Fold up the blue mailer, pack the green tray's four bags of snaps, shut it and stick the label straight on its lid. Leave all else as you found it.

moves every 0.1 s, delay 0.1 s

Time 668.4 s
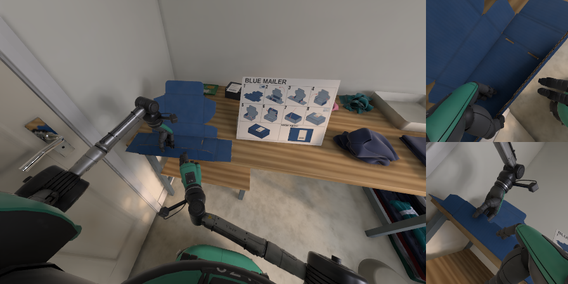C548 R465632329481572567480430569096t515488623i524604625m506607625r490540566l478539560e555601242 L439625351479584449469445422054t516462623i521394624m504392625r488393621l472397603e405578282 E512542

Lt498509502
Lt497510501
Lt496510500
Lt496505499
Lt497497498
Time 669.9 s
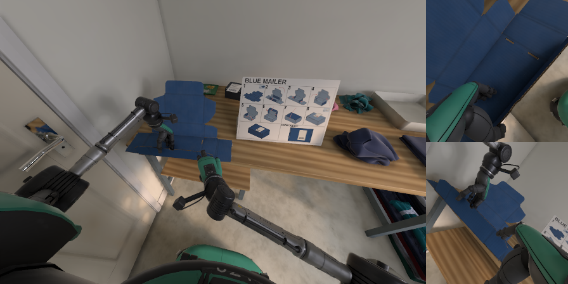C548 R488620320490592539479460589096t515488623i524604625m506607626r490540566l478539560e573598242 L440626351479584449470445422069t512477623i521394624m504393625r488393621l472397603e405578282 E512542

R525476524481499495500
R521475529481499496500
R519475531481499496500
R517482535484498497500
R515497544489498498500
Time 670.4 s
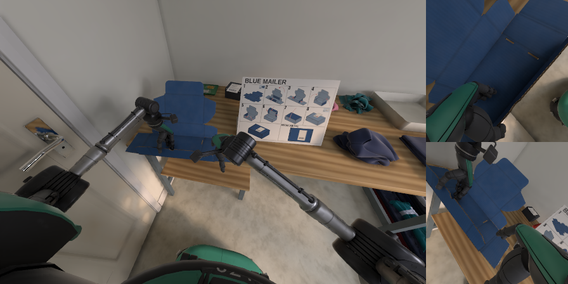C548 R501608331498600507477492597096t515488623i524604625m506607626r490540566l478539560e574589257 L440626351479584450469445422069t512477623i521394624m504393625r488393621l472397603e405578282 E512542

R513510551493500499500
R512515554495501499500
R511519553497500499500
R510524551498500499500
R507530548
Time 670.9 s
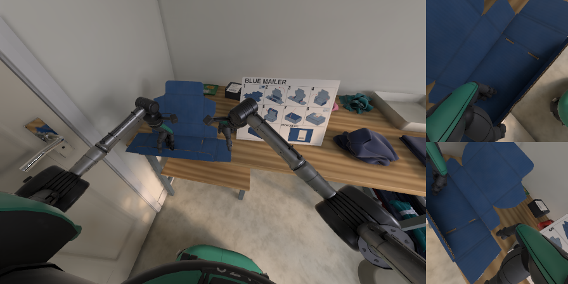C548 R509612355501600492475508597096t515488623i524604625m506607626r490540566l478539560e566579270 L440626351479584450469445422069t512477623i521394624m504393625r488393621l472397603e405578282 E512542

R503534544e474477520
R495534537501500500500e471472520
R481527527e464470518
R471519517e458472513
R473507504e478486505
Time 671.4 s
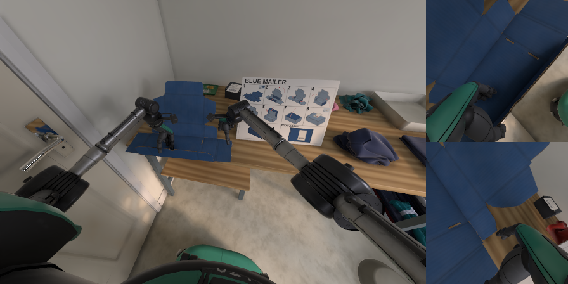C548 R508627375502599490475510596096t515488623i523604625m506607626r490540566l478539560e550566281 L439626351479584450470445422069t512477623i521394624m504393625r488393621l472397603e405578282 E512542

R477498492502500500500i503502499e505501500
R489493483e530509498
R493490477i504503499e537508497
R491489475i505505499e531505497
R487488477i506506498
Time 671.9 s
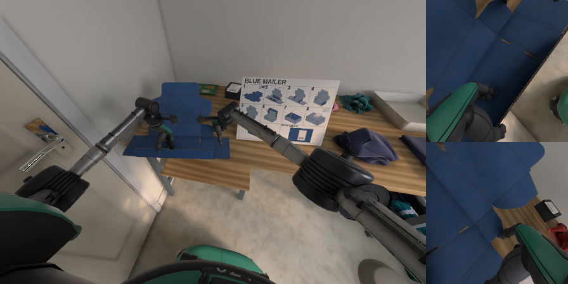C548 R501625371502600493477508597096t515488623i520603625m506607626r490540566l478539560e554564282 L439626351478583449471444422067t512478623i521394624m501397626r488393621l472397603e405578282 E512542

R480489481i506504499
R476492486i505503499
R472495491e487493505
R470498496i502500500e481488507
R470501503i501499500e473485508
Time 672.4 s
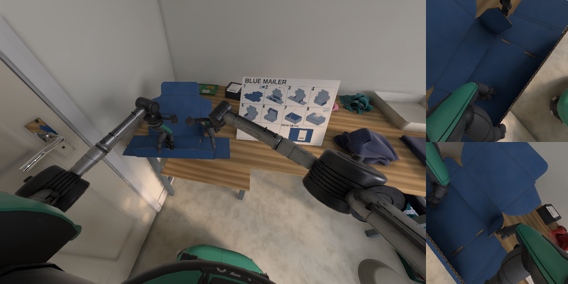C548 R491619362502600492476508597096t515488623i526608623m506607626r490540566l478539560e557564282 L439626351478583449471444422067t512477623i521394624m502397626r488393621l472397603e405578282 E512542

R472504508i500499501e467486506
R474507514499500500500i499499500e458486502
R479507515500500500500e460487500
R494498506504500501500i499500500e498494502
R510487495507500501500i499503499e538500504
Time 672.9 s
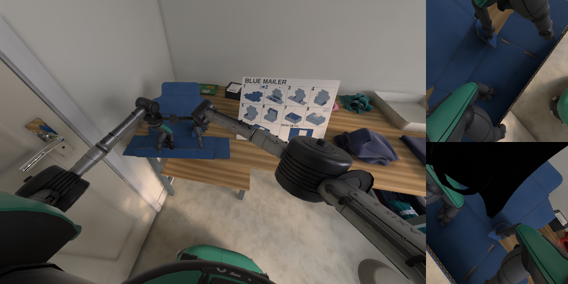C548 R478621366502600491476509597096t515488623i525603625m506607626r490540566l478539560e539556284 L439626351478583449471444422067t512477623i521394624m502397626r488393621l472397603e405578282 E512542

R520481484507500502500i499505498
R522481473504501501500
R522480466502502500500
R521480462500502500500i500502499
R518484459499502500500
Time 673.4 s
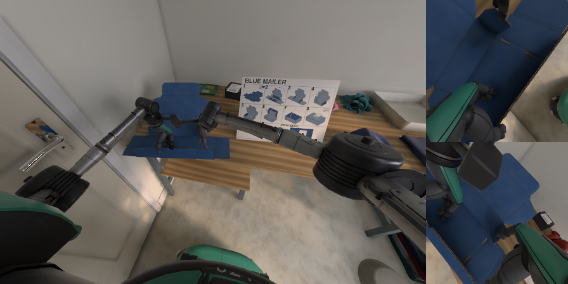C548 R485613358500600501477499597096t515488623i524604625m506607626r490540566l478539560e562556284 L439626351478583449471444422067t512478623i521394624m502397626r488393621l472397603e405578282 E512542

R513493453
R509501449
R507506448i500504499
R504514454
R500526467
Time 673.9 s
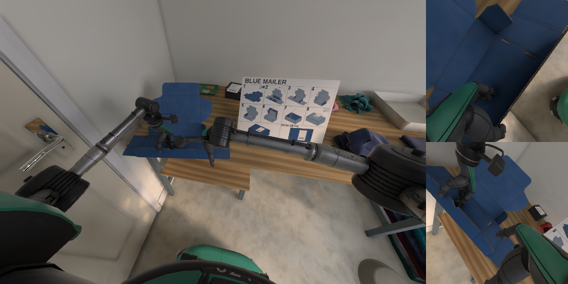C548 R492609331500600501479499598096t515488623i524603625m506607626r490540566l478539560e579559278 L439626351478583449471444422067t512478623i521394624m502397626r488393621l472397603e405578282 E512542

R498530481
R498518492
R499506499
hold
hold
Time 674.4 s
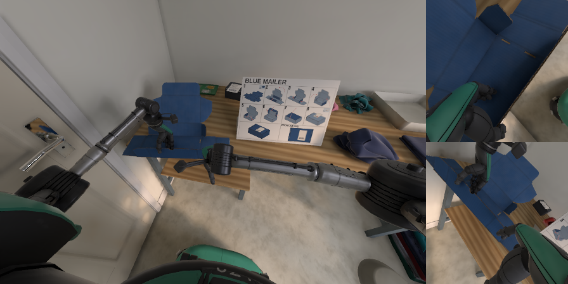C548 R492618321500600500479500598096t515488623i524606624m506607626r490540566l478539560e581564275 L439626351478583449471444422067t512477623i521394624m502397626r488393621l472397603e405578282 E512542

hold
hold
R499501502
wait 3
R502507509
R503514517e498500501
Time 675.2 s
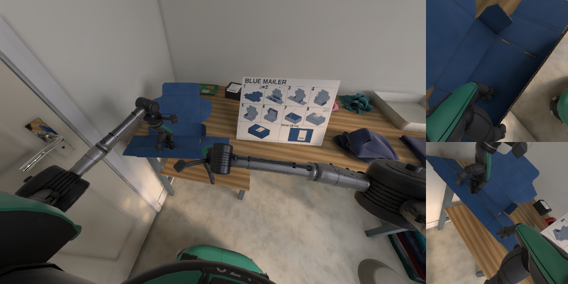C548 R492618321500600500479500598096t515488623i524606624m506607626r490540566l478539560e580564275 L439626351478583449471444422067t512477623i521394624m502397626r488393621l472397603e405578282 E512542

R504513523e497498503
R504506526
R499502527
R493500527
R485500524 Lt502499500
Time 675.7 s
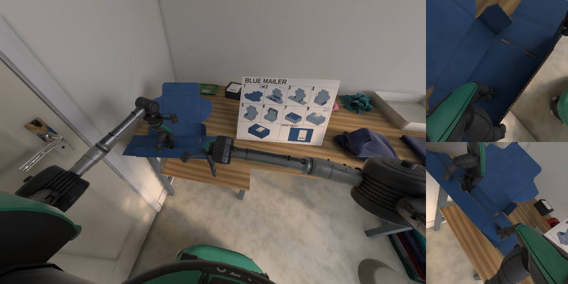C548 R493622332500600500479500598096t515488623i524606624m506606626r490540566l478539560e578564277 L439626351478583449471444422067t511477623i521394624m502397626r488393621l472397603e405578282 E512542

R480500520 Lt503499500
R476500514 Lt505499499
R473500509i502503499 Lt505499499
R472500502e476499505
R473501495i502504499e478499504 Lt500499499
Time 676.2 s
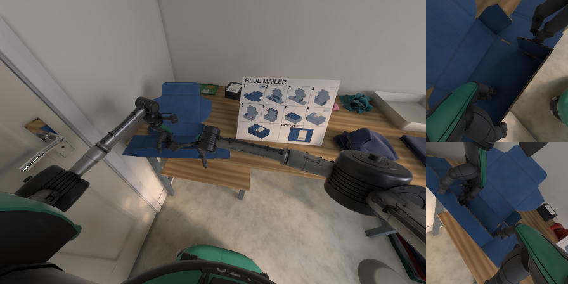C548 R483622341500600500479500598096t515488623i523604625m506607626r490540566l478539560e565564281 L439626351478583449471444422066t516476622i521394624m502397626r488393621l472397603e405578282 E512542

R475501489e483501502 Lt497498499
R480500487e487502501 Lt494497498
R495493500 Lt493497498
R510485515i501500500
R523480513503500501500
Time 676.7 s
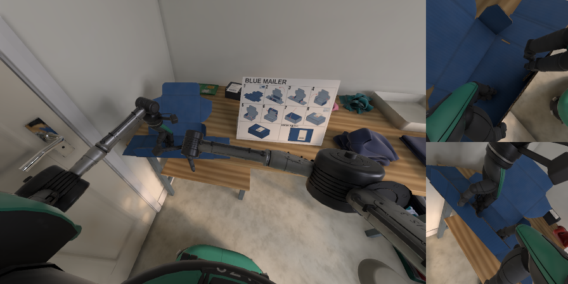C548 R473622337500600500479500598096t515488623i524607624m506607626r490540566l478539560e558563282 L439626351478583449471445422066t514476621i521394624m501397626r488393621l472397603e405578282 E512542

R529479500506500502500
R532480488509500502500i499500500
R530482482510500501500e541496490
R519490486506500501500e526496493
hold
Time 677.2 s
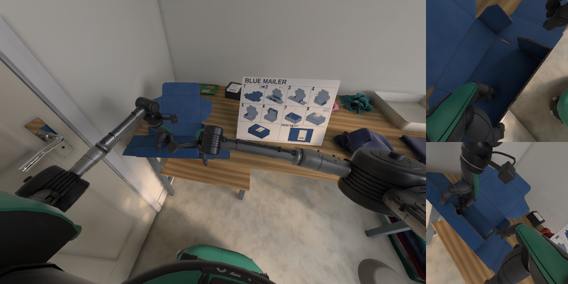C548 R487610336497599512479488597096t515488623i524606624m506607626r490540566l478539560e575561279 L439626351478583449471444422065t511476620i521394624m501397626r488393621l472397603e405578282 E512542

Lt503499500
R499501502 Lt505500500
Lt506500500
hold
Lt501498500
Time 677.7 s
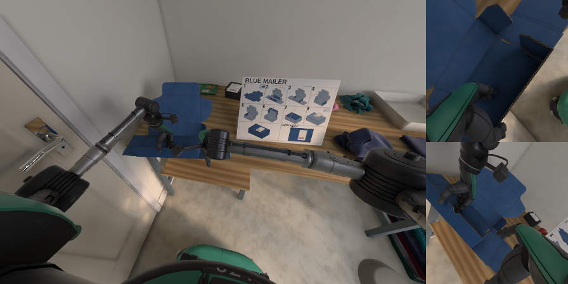C548 R488609335497599514479486597096t515488623i524606624m506607626r490540566l478539560e577560278 L439626351478583449470444422066t514477621i521394624m502397626r488393621l472397603e405578282 E512542

Lt498498500
R506501509497501499500
R520501524491501498500
R530502538486502497500
R533504545484502497500
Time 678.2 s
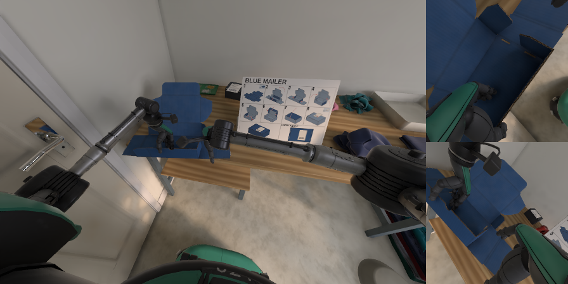C548 R494610341499600506480494598096t515488623i524606624m506607626r490540566l478539560e578559279 L439626351478583449470444422067t515477621i521394624m502397626r488393621l472397603e405578282 E512542

R528507547485503498500e484488510
R520512548488506499500e471491512
R512519546491508499500
R505528539494507499500
R502535531497504499500
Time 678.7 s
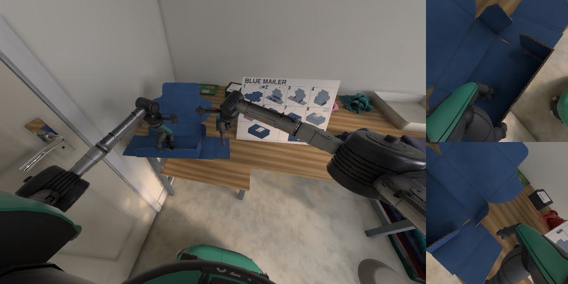C548 R505615361502599484488516598096t515488623i524606624m506607626r490540566l478539560e566554284 L439626351478583449471444422067t515477621i521394624m502397626r488393621l472397603e405578282 E512542

R500537522
R499534513501501500500 L500507497
R498528506 L500505497
R499519500 L500503497
R499511493
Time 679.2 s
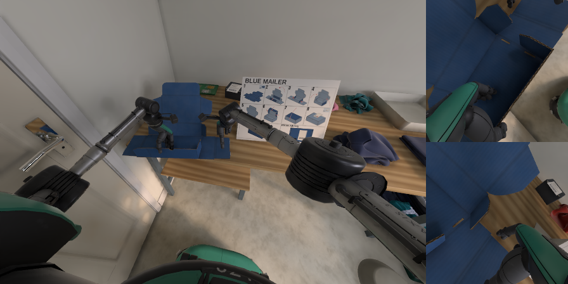C548 R506630371501598480492520598096t515488623i524606624m506607626r490540566l478539560e547558284 L439626351478583448471444422067t515477621i521394624m502397626r488393621l472397603e405578282 E512542

R500507486
R500506483 Lt498498500
R500506483m501494501 Lt496498499
R500505483m500493502e517502498 Lt496498499
R501505482m500492502e517502498 Lt496498499m502492499
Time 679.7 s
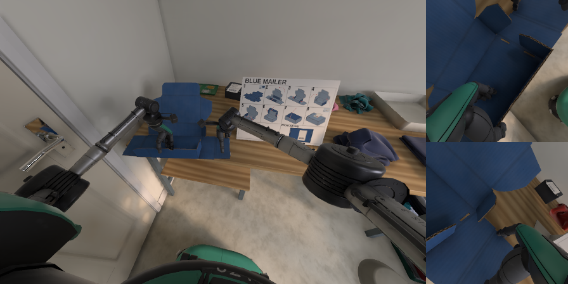C548 R505632366501599484492516598096t515488623i524607624m506612624r490540566l478539560e556561283 L439625350478582448471443423067t514476621i521394624m502395626r488393621l472397603e405578283 E512542

R501505482m500490502e515502498
R501499485m501489502 L501506499t500498500
R501485492m501488503 L501508499
R499473494499500500500 L500509499t505498500
R498471489503500500500m501493501 L500509499t506498500m501487498
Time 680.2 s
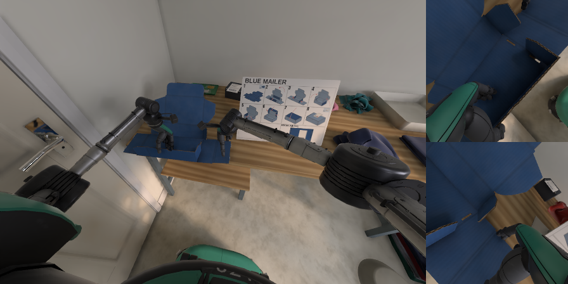C548 R506628359501598482492518598096t515488623i523606624m506604626r490540566l478539560e564561282 L439626350478582448470443423066t511477621i521394624m503398627r488393621l472397603e405578282 E512542

R497480479508501500500m500502499 Lt506498500
R495491469513501500500m500506499 L500508498m500488499
R493498462515501500500e529507487 Lt501498500
R492501460516501501500e524509486 Lt498497500
R491501460517501501500e518511486
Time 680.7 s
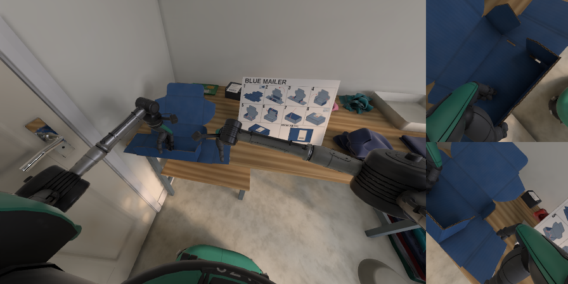C548 R503620345500600503494497600096t515488623i524606624m507605626r490540566l478539560e578560278 L439626351479583448470444423065t517477622i521395625m503399627r488393621l472397603e405578282 E512542

R491501460517502501500e512514487
R492501468513501501500m500501500 Lt498497500
R495501483507500500500 Lt497497500
R498501496502500500500 Lt496497499
Lt496497499
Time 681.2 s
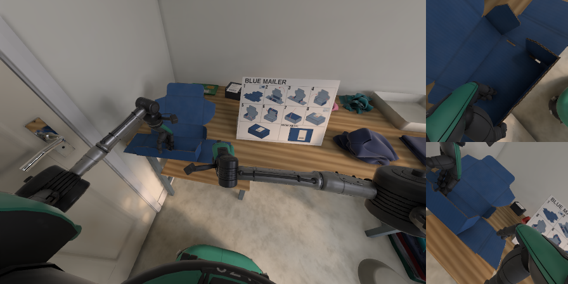C548 R500620331499597525495475597096t515488623i524606624m507606626r490540566l478539560e584566273 L439626351479583448470444423065t515476622i521395624m503399627r488393621l472397603e405578283 E512542

hold
hold
R496514495507502499500
R493527488515504499500
R490534483519505499500
R489533484519505500500e479527490
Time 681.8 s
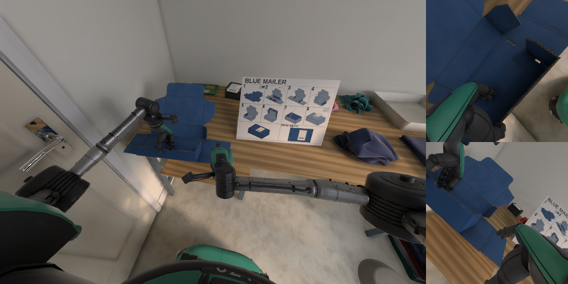C548 R499623329500595531497469595096t515488623i524606624m507607626r490540566l478539560e581571271 L439626351478583448470444423064t513476622i521395624m502399627r488393621l472397603e405578282 E512542

R490533486519504500500e475526490
R490533487519504499500e472526489
R490533487519505499500e468527486
R491533489518504499500e466525485
R494536494512502500500e470520485
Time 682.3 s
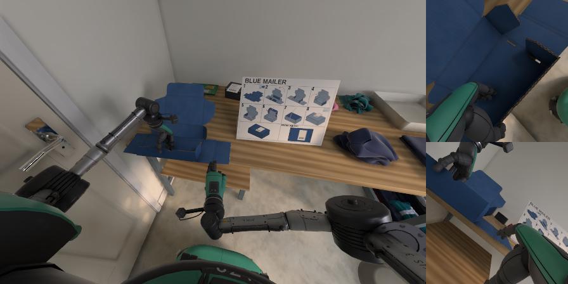C548 R494639322504579561504439579096t515488623i524606624m507607626r490540566l478539560e568585265 L439626351478583448470444423064t513476622i521395624m502399627r488393621l472397603e405578282 E512542

R498537501505501500500e476514488
R501527512
R503514520 Lt501498500
R504504525 Lt502498500
R504498524
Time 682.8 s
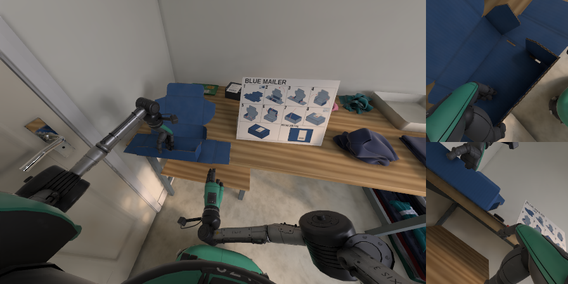C548 R493655324506569572506427569096t515488623i524606624m507607626r490540566l478539560e557591260 L439626351479583448470444423064t513476622i521395624m502399627r488393621l472397603e405578283 E512542

R501489516499500501500
R498481507499500504500 Lt499498500
R494475503498500509500e514492508
R491473502498500514500m500501499e514491508
R488474502497500518500
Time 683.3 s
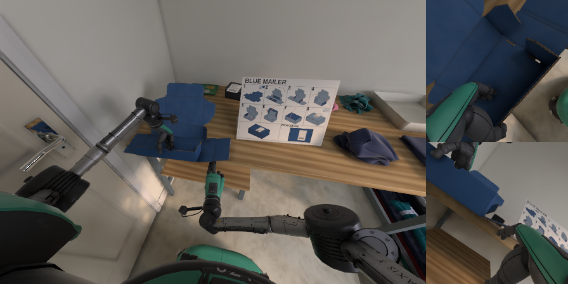C548 R492648331502570571510429570096t515488623i524606624m507605626r490540566l478539560e560588264 L439626351479583448470444423065t514477622i521395624m503399627r488393621l472397603e405578283 E512542

R487476502496501519500
R486478503495501519500m499503499 Lt498496499
R485478503495501518500m500501500 Lt497496499
R484480505494499518500i501504499 Lt496497499
R486482506492498516500m500499501e507494504
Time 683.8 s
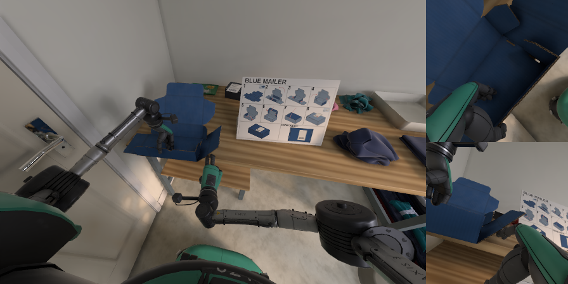C548 R485636331479572566533442574096t515488623i523603625m506607625r490540566l478539560e565586265 L439626351479583448470444423065t513477622i521395624m503399627r488393621l472397603e405578282 E512542

R492484510488495511500i502504499e513488508
R497486512486492506500m500499500e517485509
R500492509491494502500i502502499e513489506
R500497504496497500500
Ri502503499
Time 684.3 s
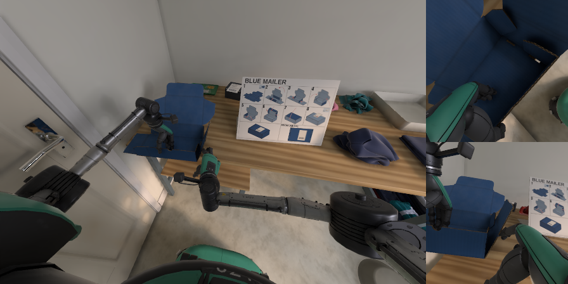C548 R481628334462578550536463586096t515488623i523605624m506606625r490540566l478539560e570581267 L439626351478583448470444423065t512476622i521395624m502399627r488393621l472397603e405578282 E512542

R499501501
Rt500506501i497501499m498500500r500496503l501499495
Rt500519502i495500500r500500508
Rt499531502i494500500r499503510
Rt500542500i496497501r499503511
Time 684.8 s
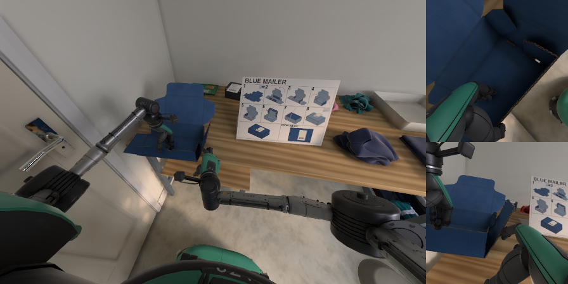C548 R481628334462578549535463586095t515496625i520606624m505606625r490538570l479538556e571581268 L439626351479583448470444423065t512476622i521395624m502399627r488393621l472397603e405578282 E512542

Rt501535498i500495502r499505511l500500499
Rt503528496i505495502r499506511
Rt502515496i509498501r499507510
Ri511500500r500508510
Rt500502499i510502499r500509510
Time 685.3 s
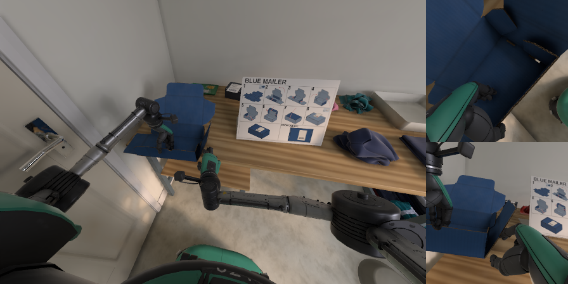C548 R481628334462578549535463586044t516545622i521603625m504606625r488546588l479538554e571581268 L439626351479583448470444423065t512476622i521395624m502399627r488393621l472397603e405578282 E512542

Ri505500500r500510509
Ri497497501r500511508
Ri490493502r500513507
Ri490493502r500513507
Ri490495500r500511506
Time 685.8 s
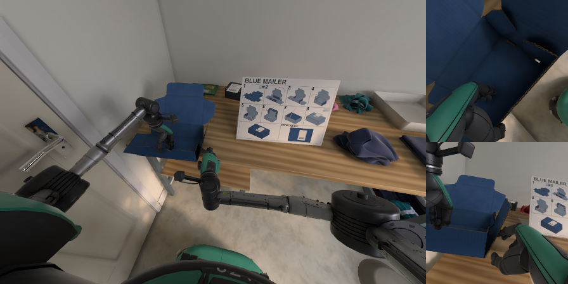C548 R481628334462579549535463586042t517547621i523602626m504606625r489563603l479538554e571581268 L439626351479583448470444423065t512476622i521395624m502399627r488393621l472397603e405578282 E512542

Ri494501499r500508505
Ri500508497r500506504
Ri508510498r500505504
R498496504500500501500i511512497r500505504
R495486509499499503500i511506498r500505504
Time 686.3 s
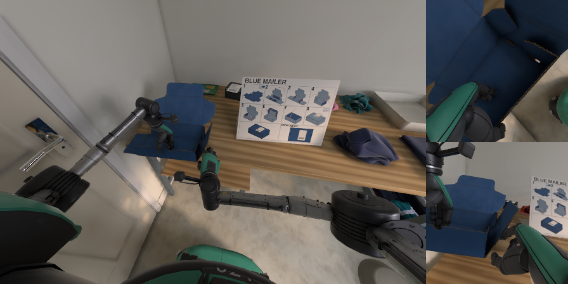C548 R481628334462578549535463586042t517547621i515600625m504607625r489576611l479538554e571581268 L439626351479583448470444423065t512476622i521395624m502399627r488393621l472397603e405578282 E512542

R492478510499498504500i511502499r500505503
R490475508500499504500i508499500r500505503
R488477506500501503500i501492503r500506503e494494508
R486480505i493492503r500505503e489493509
R483486506500501498500i489492502r499506502e483495509
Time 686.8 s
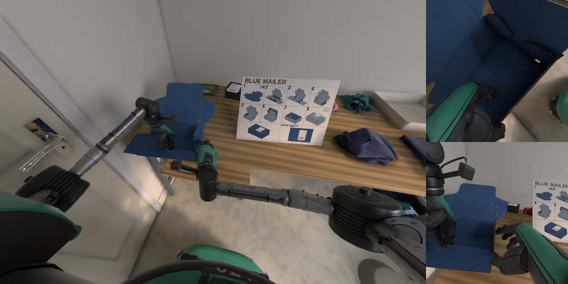C548 R477618337457576548536466587044t517547621i529606624m504606625r489586617l479538554e570579270 L439626351479583448470444423065t512476622i521395624m502399627r488393621l472397603e405578282 E512542

R481495506499502495500i490493501r499506502e477497508
R480502506498502492500i491497500r500506502
R482507506496501487500i498499500r500506501
R486510506495500484500i506502500r500506501
R491511506495499483500i510507498r500506501e474500501 Lt502499500
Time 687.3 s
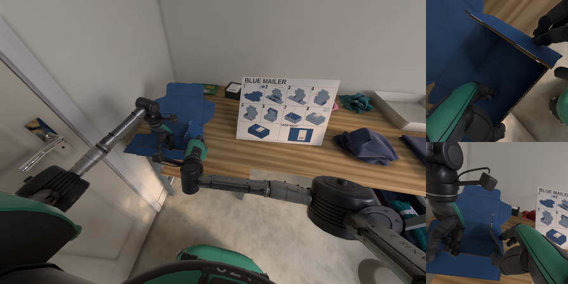C548 R469615340467581548536464586041t517547621i513599626m503607625r488596621l479538554e558577274 L439626351478583449470444423065t511476622i521394624m502399627r488393621l472397603e405578283 E512542

R494510505496499488500i511515495r500506501e482504497 Lt503499500
R497509504498499497500i512514495r500506500 Lt503499500
R498507504500499504500i513511495r500505500
R499507504501500507500i509507496 Lt502499500
R498507504501500508500i498499500m500498501 Lt501499499
